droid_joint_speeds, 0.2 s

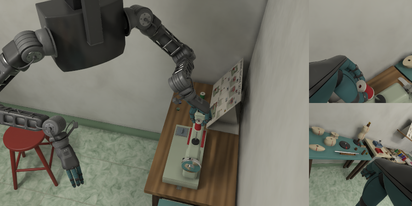R joints -16 57 -22 133 10 -63 55, 373 -258 269, 0 0 -100, 100 -1 0, 96, tips 15 -12 123, 21 106 124, 4 106 125, -13 107 122. L joints 14 42 -27 124 9 -104 77, 475 301 366, 2 0 -100, -71 -70 -1, 24, tips 15 -27 124, 23 -65 125, 6 -66 125, -11 -43 56. Torso joints 560. Base. Camera 1165 -375 1355, -62 39 -68, 52 85 2

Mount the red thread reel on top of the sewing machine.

[0.00, 0.00, 0.00, 0.00, 0.00, 0.00, 0.00, 0.00, 0.000, 0.000, 0.000, 0.000, 0.000, 0.000, 0.000, 0.000, 0.000, 0.000, 0.000, 0.000, 0.00, -0.01, -0.01, -0.03, -0.02, 0.02, 0.00, 0.90, 0.000, 0.000, 0.000, 0.000, 0.000, 0.000, 0.000, 0.000, 0.000, 0.000, 0.000, 0.000, 0.000, 0.000, 0.000, 0.00]
